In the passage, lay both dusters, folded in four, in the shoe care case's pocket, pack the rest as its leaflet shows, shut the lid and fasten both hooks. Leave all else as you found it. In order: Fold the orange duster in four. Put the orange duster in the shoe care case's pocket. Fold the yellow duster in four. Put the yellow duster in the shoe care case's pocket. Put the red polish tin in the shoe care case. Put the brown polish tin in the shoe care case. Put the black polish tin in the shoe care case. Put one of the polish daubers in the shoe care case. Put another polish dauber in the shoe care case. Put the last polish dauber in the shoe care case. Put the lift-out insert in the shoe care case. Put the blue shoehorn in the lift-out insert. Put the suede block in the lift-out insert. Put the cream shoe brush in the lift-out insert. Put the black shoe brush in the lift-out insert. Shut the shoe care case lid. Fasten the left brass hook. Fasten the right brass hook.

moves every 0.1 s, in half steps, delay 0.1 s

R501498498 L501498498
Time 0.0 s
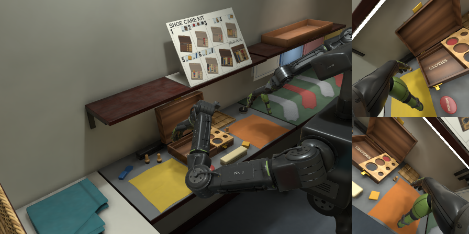C529 R588686596500600500428500569096t515488623i521606624m504606625r487607622l472604602e674601572 L501691537499600500572500430096t515512623i521394624m504394625r487393622l472396602e510673450

B499496499
B498485496
B497471493
R509500505 B495459490
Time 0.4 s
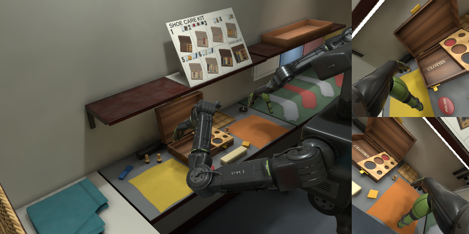C529 R592686597501600501428500570096t515488623i521606624m504606625r487607622l472604602e677601573 L503691540500600500571500430096t515512623i521394624m504394625r487393622l472396602e512673453

B494452488
B493450487
B494454488
B495463491
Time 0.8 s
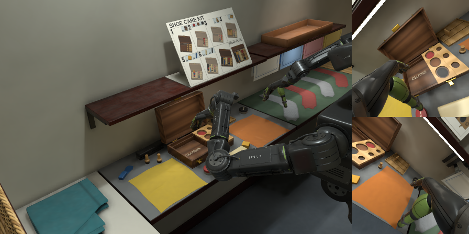C529 R615686613500600500431500572096t515488623i521606624m504606625r487607622l472604602e696601584 L525691559499600499569500427096t515512623i521394624m504394625r487393622l472396602e528673469

B497477494
B499491497
L492500491 B500499499
B500500500
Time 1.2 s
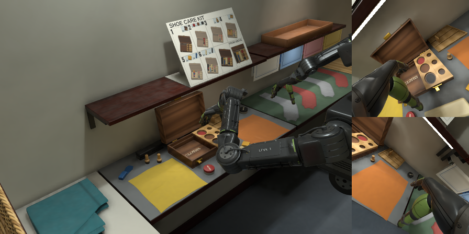C529 R624686619500600500432500573096t515488623i521606624m504606625r487607622l472604602e707600590 L533691566499600499567500426096t515512623i521394624m504394625r487393622l472396602e537673478

B500498500
B500496499
B500495499
B499495499
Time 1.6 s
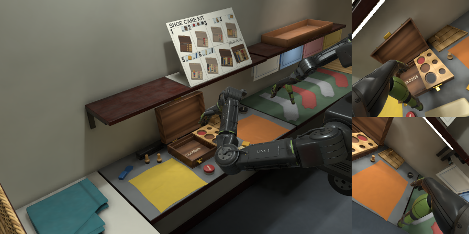C529 R624686619500600500432500574096t515488623i521606624m504606625r487607622l472604602e708601590 L533691566499600500567500426096t515512623i521394624m504394625r487393622l472396602e537673479

B499494499
B499494498
B499493498
B499492498
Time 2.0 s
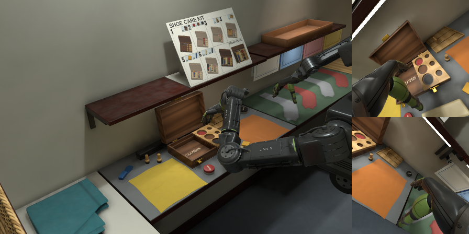C529 R627686621500600500433500574096t515488623i521606624m504606625r487607622l472604602e710601591 L536691568499600500567500426096t515512623i521394624m504394625r487393622l472396602e539673481

B499491498
B499491498
B499491498
B499491497
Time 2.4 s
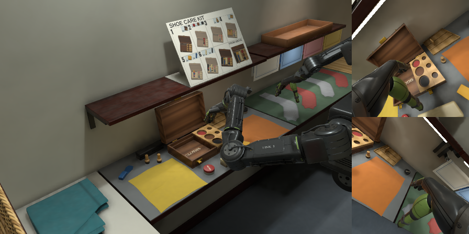C529 R631686623500600500433500574096t515488623i521606624m504606625r487607622l472604602e714601593 L539691571499600500567500425096t515512623i521394624m504394625r487393622l472396602e542673484

B499490497
B499489497
B499489498
B499490497
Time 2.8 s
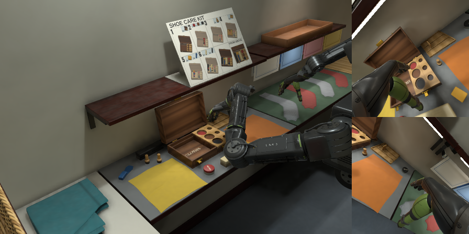C529 R636686626500600500434500575096t515488623i521606624m504606625r487607622l472604602e719601595 L544691575499600500566500425096t515512623i521394624m504394625r487393622l472396602e546673487

B499490497
B498490497
B498489498
B499490498
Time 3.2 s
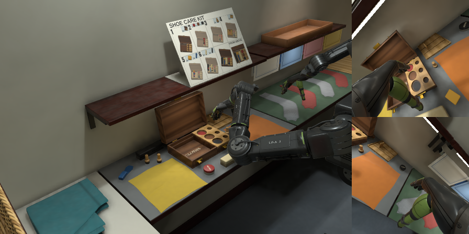C529 R641686629500600500434500575096t515488623i521606624m504606625r487607622l472604602e723601597 L548691578499600500565500424096t515512623i521394624m504394625r487393622l472396602e550673491

B499490498
B499491497
B499491497
B499492498
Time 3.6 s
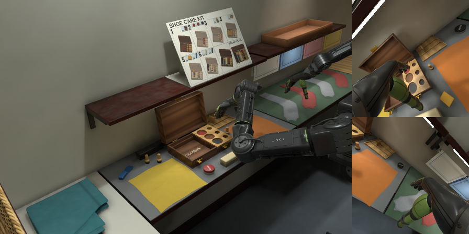C529 R646686632500600500435500576096t515488623i521606624m504606625r487607622l472604602e728601599 L552691582499600500565500424096t515512623i521394624m504394625r487393622l472396602e553673494

B499492499
B499493498
B499494498
B500495499
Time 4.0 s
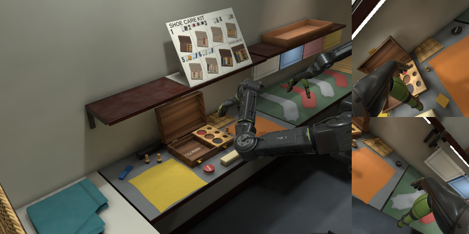C529 R649686633500600500435500576096t515488623i521606624m504606625r487607622l472604602e731601601 L556691584499600500564500423096t515512623i521394624m504394625r487393622l472396602e556673497

B500495499
B500496499
B499497499
hold
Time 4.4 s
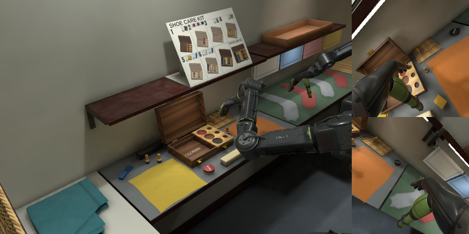C529 R651686635500600500436500576096t515488623i521606624m504606625r487607622l472604602e733601602 L557691586499600500564500423096t515512623i521394624m504394625r487393622l472396602e558673498

B500499500
hold
hold
hold
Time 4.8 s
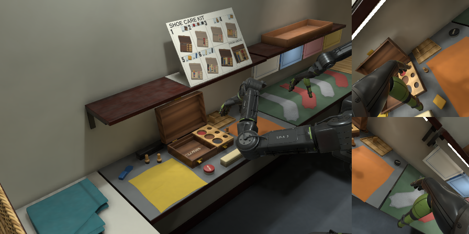C529 R652686635500600500436500577096t515488623i521606624m504606625r487607622l472604602e734601602 L558691586499600500564500423096t515512623i521394624m504394625r487393622l472396602e558673499

hold
hold
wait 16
Ri501500500r500494501l500499500
Ri502500500m501500500r500467498l502482507
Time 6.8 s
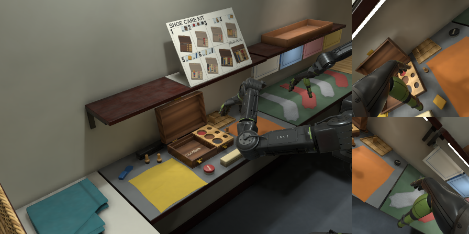C529 R651686635500600500436500577096t515488623i521606624m504606625r487606622l472604602e734601602 L558691586499600500564500423096t515512623i521394624m504394625r487393622l472396602e558673499

Rm502500500r502439474l505451500
Ri502500500m502500500r502446453l507438474
Rr504472453l505458454
Rr502494474l503485462
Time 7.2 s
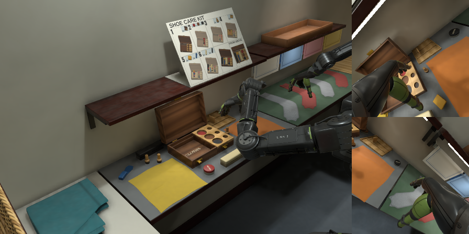C529 R651686635500600500436500577096t515488623i524605624m506606625r490542585l477543590e734601602 L558691586499600500564500423096t515512623i521394624m504394625r487393622l472396602e558673499

Rr500499492l500501483
Rr500500495l501501494
Rl501501496
Rr500500498l501500498 Li501500500r500507501l500501501
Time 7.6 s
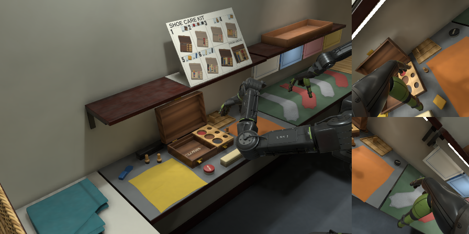C529 R651686635500600500436500577096t515488623i524605624m506606625r490540568l479539561e734601602 L558691586499600500564500423096t515512623i521394624m504394625r487393622l472396602e558673499

Rr500500499l500500499 Li502500500m501500500r500533498l501518507
Lm502500500r502561474l505549500
Li502500500r502553453l507562474
Lr504528453l505541454
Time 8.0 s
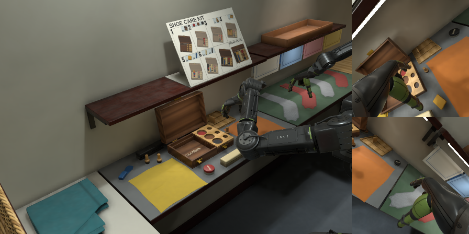C529 R651686635500600500436500577096t515488623i524605624m506606625r490540567l479539560e734601602 L558691586499600500564500423096t515512623i523395624m505394625r487446607l474434607e558673499

Lr502506474l503514460
Lr500501492l500499483
Lr500500495l501499494
R501498498
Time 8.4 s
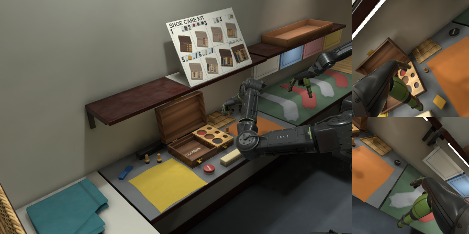C529 R651686635500600500436500576096t515488623i524605624m506606625r490540567l479539560e734601602 L558691586499600500564500423096t515512623i524395624m506394625r490460570l478461562e558673499

R509498502 Lr500500497
R520496511503504500500
R535496517506508499500
R548500523507508498500
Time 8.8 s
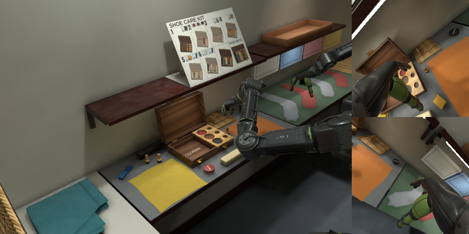C529 R654686637501600502437499578096t515488623i524605624m506606625r490540567l479539560e736601602 L558691586499600500564500423096t515512623i524395624m506394625r490460567l479461560e558673499

R562502529507510498500
R570506531508512499500
R574512529508514499500e566544491
R575520522507514498500e569556491
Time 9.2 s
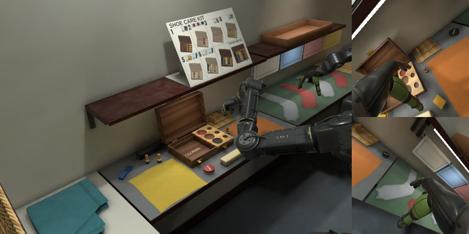C529 R669687644502600507444495583096t515488623i524605624m506606625r490540567l479539560e747606600 L558691586499600500564500423096t515512623i524395624m506394625r490460567l479461560e558673499

R573530515506512499500e567564487
R563540504504510501500e561574487
R549548496504508501500e554586490
R531552487504506501500e545596492
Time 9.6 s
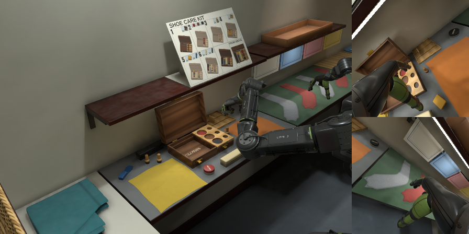C529 R684695647502599511452491587096t515488623i524605624m506606625r490540567l479539560e762620597 L558691586499600500564500423096t515512623i524395624m506394625r490460567l479461560e558673499

R509556476503502502500e531606497
R485556468503498505500e518610499
R463552460502494507500e503616502
R441542453504490508500e487614507
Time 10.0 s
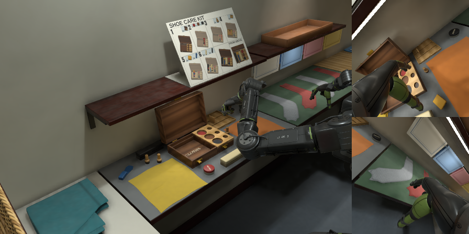C529 R684708642499599513453488587096t515488623i524605624m506606625r490540567l479539560e769643596 L558691586499600500564500423096t515512623i524395624m506394625r490460567l479461560e558673499

R423530449507486511500e468608511
R411518444508484512500e456600513
R405506439510482510500e445590518
R402492440511482512500e437576518
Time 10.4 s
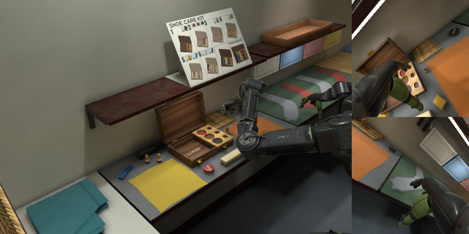C529 R666715631490598517445480581096t515488623i524605624m506606625r490540567l479539560e764667598 L558691586499600500564500423096t515512623i524395624m506394625r490460567l479461560e558673499

R407482441511482512500e434562519
R414474441513482513500e435550517
R423472443513482513500e438542514
R433470449511484512500e442532512
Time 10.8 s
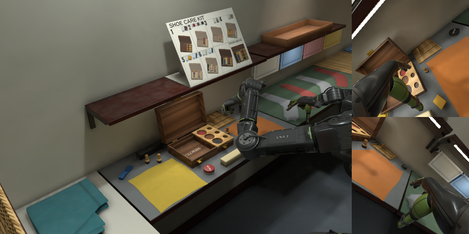C529 R646711619478595524437468570096t515488623i524605624m506606625r490540567l479539560e749681602 L558691586499600500564500423096t515512623i524395624m506394625r490460567l479461560e558673499

R445472456508488509500e450522511
R459474465507490508500e460514509
R473480473506492505500e472510506
R485488483505496504500e485506503
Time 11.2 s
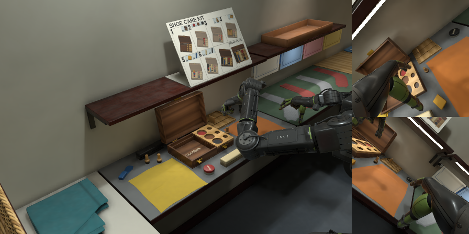C529 R634705611470591528433459562096t515488623i524605624m506606625r490540567l479539560e738687605 L558691586499600500564500423096t515512623i524395624m506394625r490460567l479461560e558673499

hold
R500498497
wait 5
R502496497
hold
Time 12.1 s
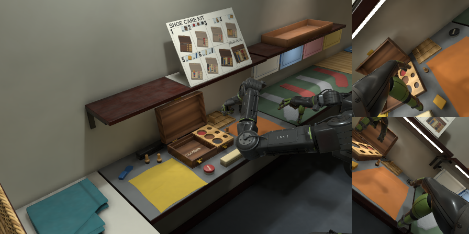C529 R633704609469591529433458561096t515488623i524605624m506606625r490540567l479539560e735687605 L558691586499600500564500423096t515512623i524395624m506394625r490460567l479461560e558673499

hold
hold
R501500498t500510501i500486501m500489500 L508504493503500502500t500490501i500514501m500511500
R502504497503500502500t500512501i500485501m500488500 L517510491508502506500t500488501i500515501m500512500
R504510495503500505500t500514501i500488500m500488500 L531520484514504511500t500486501i500512500m500512500
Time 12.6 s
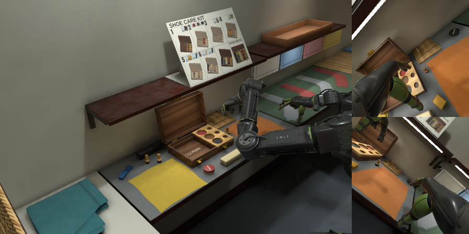C529 R633704609469591529433458561096t515490624i524601625m506603625r490540567l479539560e736687605 L558691586499600501564501423096t515510624i524399625m506397625r490460567l479461560e558673498

R504514495505500507500t500512500i500489500m500488500 L543528478520504513500t500488500i500511500m500512500
R504516495507500508500t500512500i500490500m500488500 L550534476522504515500t500488500i500510500m500512500
R504516495508500509500t500505500i500495500m500490500 L553536476523506516500t500495500i500505500m500510500
R504516495507500508500t500504500i500497500 L553536476525506517500t500496500i500503500
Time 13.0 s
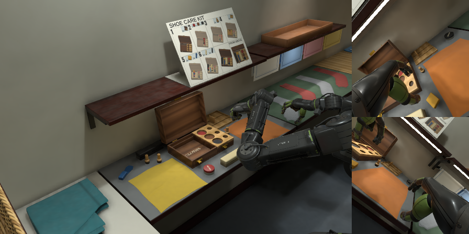C529 R633707609465588532435452559062t515508624i524583626m506586625r490540567l479539560e739689602 L567697582489598514561518423062t515492624i524417626m506414625r490460567l479461560e559681490

R505516494507500508500t500501500i500499500m500499500 L551538474525506517500t500499500i500501500m501500500
R505516494508500509500t500509499i499495499m500497499r500501498l500500499 L553538476523506516500t500491499i499505499m500503499r500500498l500500499
R505518494507500508500t500503500i500499500m500499500r500500499l501500500 L554538474522504517500t500497500i500501500m500501500r500500499l500501500
R504518495507500508500t500507500i500497500m500496500r500500499l500500499 L553538476522504517500t500493500i500503500m500505500l500500499e523538465
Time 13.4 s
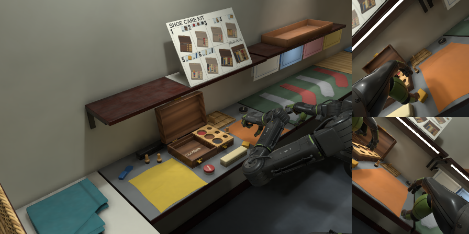C529 R634711608459584537438445556053t515512624i524580625m506581625r490540566l479539559e742692599 L578706578478592532553539425053t515488624i524420625m506419625r490460566l479461560e563691480

R504518495508500509500t500498500i500502500m500501500r500500501l500500501 L549538477523506516500t500502500i500498500m500499500r500500501l500500501
R502524497508500509500m500501500 L539540480522506515500m500499500
R501528496507500508500i500502500 L530542485518504512500i500498500
R501532496507500508500 L519542489515502510500
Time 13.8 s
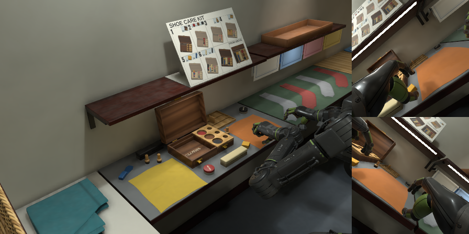C529 R635716608454579542442438553050t515515624i523580625m506580625r490540566l479539560e745694595 L588714574469582548545557431050t515485624i523420625m506420625r490460566l479461560e569699472

R501536498507500508500 L512542494512502510500
R501538498507500508500e507514482 L508540496511502509500
R501534498507500508500e504512485 L507538495511502506500
R500524497505500507500 L504528495509500505500
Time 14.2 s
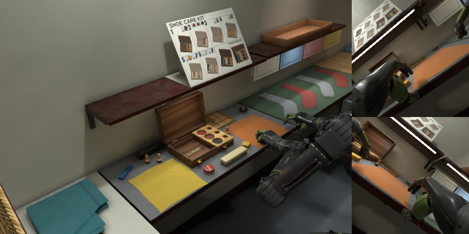C529 R635724608450574545445432549052t515513624i524580625m506580625r490540566l479539560e747698590 L591723572464574557539567437052t515487624i524420625m506420625r490460566l479461560e574704467

R500516497 L504518495505500504500
R501506498502500501500 L504508498
hold
R500500500
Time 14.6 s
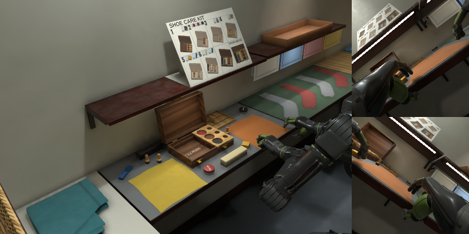C529 R635728607448571547447429547052t515513624i524580625m506580625r490540566l479539560e747700588 L592728572463571560537571440052t515487624i524420625m506420625r490460566l479461560e576706465

hold
hold
hold
R500496500 L498496499
R499496502
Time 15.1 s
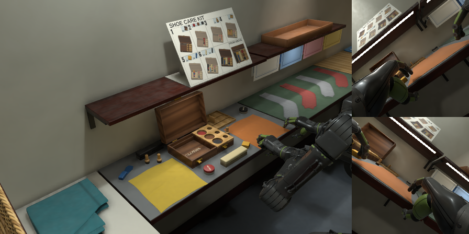C529 R635728607448571547447429547052t515513624i524580625m506580625r490540566l479539560e747700588 L592728572463571560537570440052t515487624i524420625m506420625r490460566l479461560e576706465

hold
L498498499
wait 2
R501502498 L500502500
R501506498 L500506500
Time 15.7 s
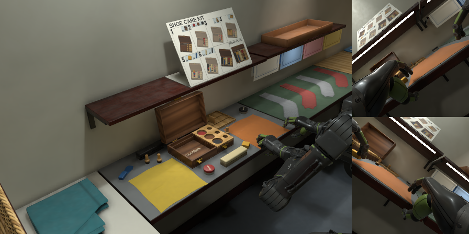C529 R635728608448571547447429547052t515513624i524580625m506580625r490540566l479539560e747700588 L591727572463571560537570440052t515487624i524420625m506420625r490460566l479461560e576706465

R500510500 L500510500
R498514499 L500512500e499498502
R500514497 L499514502e498498503
R500514497 L497512500
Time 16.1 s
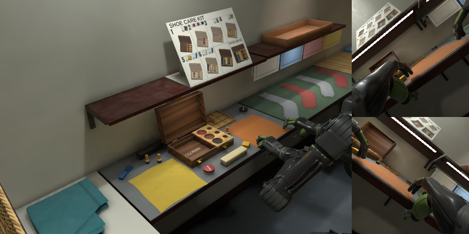C529 R635730608448571547447429547052t515513624i524580625m506580625r490540566l479539560e747701587 L591730572463571560537570440052t515487624i524420625m506420625r490460566l479461560e576706465

R500510500 L498510499
R500506500 L501508498
R500504500
L501502498
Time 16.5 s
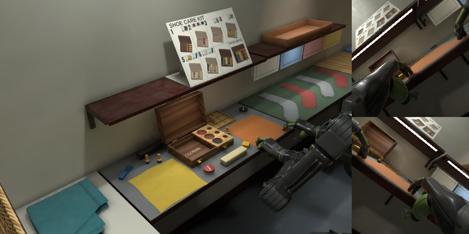C529 R635733608448571547447429547052t515513624i524580625m506580625r490540566l479539560e747701586 L591732572463571560537571440052t515487624i524419625m506420625r490460566l479461560e576706465

hold
R500500500 Li500501500
hold
Li500502500
Lm501502500
Rm501500500
hold
R500502500
Li500503500m500502500
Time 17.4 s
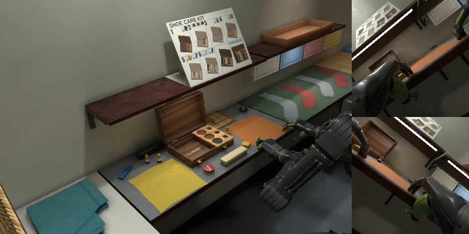C529 R635733608448571547447429547052t515513624i524581625m507581625r490540566l479539560e747702586 L591732572463571560537571440053t515487624i524419625m507419625r490460566l479461560e576706465

hold
Ri500499500m500499500 Lm500503500
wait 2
R498502499m499498500
R501502496 L501502498i500503500
R504502495i500498500 L504502495
R506502492m500498500 L506502492
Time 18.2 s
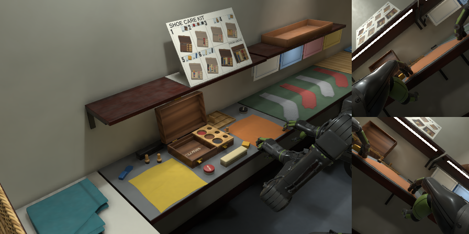C529 R635733607447570548448429547053t515513624i524581625m506582625r490540566l479539560e747702586 L591732572463571560537571440052t515487624i524419625m507419626r490460566l479461560e576706465

R507502491m500497500 L509502489500500500500m499503499
R509502489 L510502488
R509502489m500496500 L509502489m499504499
R509502489i500496500 L509502489i500504500
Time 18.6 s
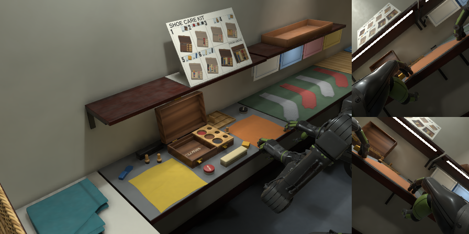C529 R636733606447570548448429547054t515513624i524582625m506583626r490540566l479539560e748702585 L593732570463570560537571440053t515487624i524419625m506419625r490460566l479461560e577707464

R509502489m500495499 L509502489
R507502488m500494499 L507502491
R506502489i499496500 L506502492m501505500
Ri499495500 L503502493
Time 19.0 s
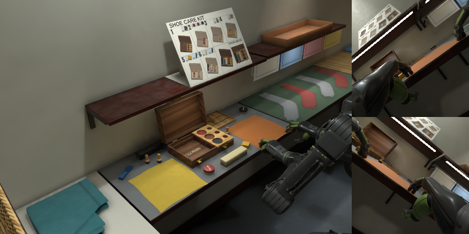C529 R638733604447570548448429547054t515513624i524581625m506582626r490540566l479539560e749701584 L594732569462570560537571440052t515487624i524419626m506419625r490460566l479461560e578707463

Rm500494498
Rm500493498
Lm500505499
Ri500495500 Li499505499
R502502497 L501500498
R501498498 L501496498m500505498
R499494502 L497494500
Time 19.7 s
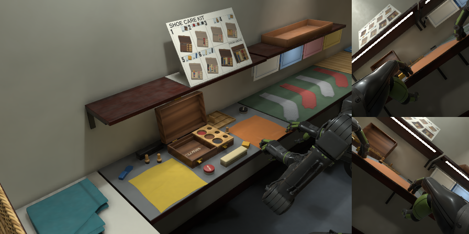C529 R638733604447570548448429547052t515513624i524581626m506580625r490540566l479539560e750701584 L594732568462570560537571440052t515487624i524420625m507420626r490460566l479461560e578707463

R496492505 L493490505
R491490508m500497500 L488490511i500501500m499501500
R487492513m500499500 L483492517i500498500m500497501
R486498514i500502500m500503501 L483498517i500497500m500496501
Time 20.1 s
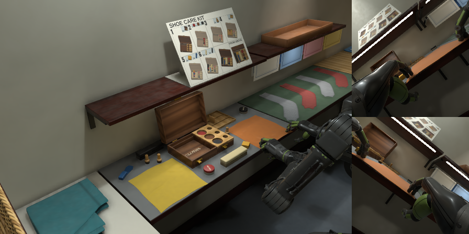C529 R637732605448571547447429547048t515513624i524576626m506575624r490540566l479539560e749701585 L593731570463571560537571440048t515487624i523424625m506424624r490460566l479461560e577707463

R490502512i500504500m500505501e490500510 L489502514i500497501e493496512
R495506506 L494506508
R499508502 L498508503
R498506499 L500508500
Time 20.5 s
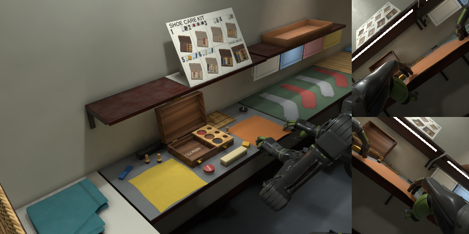C529 R635733608448571547447429547051t515513624i524580626m506580625r490540566l479539560e747701586 L591731573462571560537571440051t515487624i523420626m506420625r490460566l479461560e576706466

R500504497 L501504498
R501504496 L502502497
R502504494 L505502494
R505502491 L507502491i501501499
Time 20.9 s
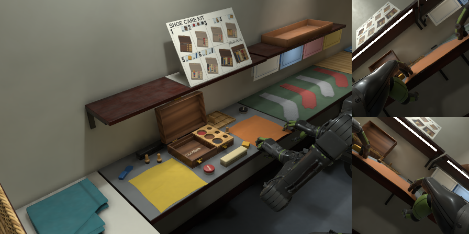C529 R635733607447570548448429547053t515513624i523581626m506581625r490540566l479539560e747702586 L591732573462570560537571440053t515487624i523419626m506419625r490460566l479461560e576707466

R506502489 L509500489
R509502489i500498499 L509500489
R509502489i500497499m500497499 L507500488i500502500m500503500
R509502489m500496499 L507500488
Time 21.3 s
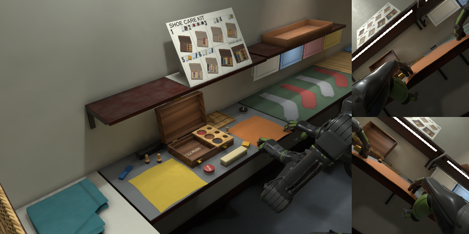C529 R636733606447571548448429547054t515513624i524582625m506583626r490540566l479539560e748702585 L592732571463571560537571440054t515487624i524419625m506418625r490460566l479461560e577707464

R509500489i500496500 L509500489i499503500m500504500
R507500491m500495500 L509500489
R506502492 L506500492m500505500
L504500495
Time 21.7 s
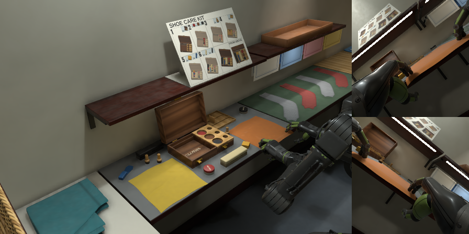C529 R637733604447570548448429547053t515513624i524581625m506582625r490540566l479539560e749701585 L594732569462570560537571440053t515487624i524419625m506417626r490460566l479461560e578707463

Ri500497500 Li500503500m500506499
Ri500496500m500495499
hold
Rm501494499 Lm499506499
hold
R500502497m500494499
R500500497 L498498499m500506499
R497496500 L496494502
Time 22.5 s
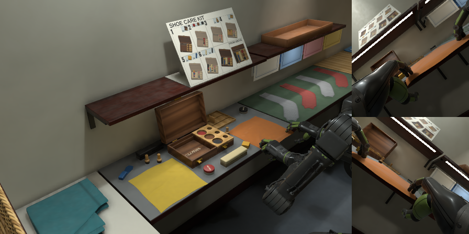C529 R638733604447570548448429547052t515513624i524580625m507581625r490540566l479539560e750701584 L595732568462570560537571440052t515487624i524420625m506419626r490460566l479461560e578708463

R496492505i500497500 L493490505i500502501m500506499
R494492508 L491490508i500500501m500504499
R488492511i500501500 L490490512i500498500m500501499
R485494516i500503500m500502500 L488494516m500496500
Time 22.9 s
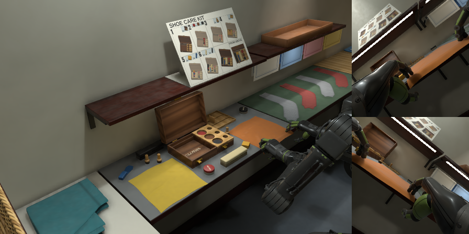C529 R637732605448571547447429547048t515513624i524577625m507576625r490540566l479539560e749701585 L594731569463571560537571440049t515487624i524422626m506425625r490460566l479461560e577707463

R483496517m500504500 L485496516e490492512
R486496514 L487496513m500496501
R491496511 L491498511
L496498505
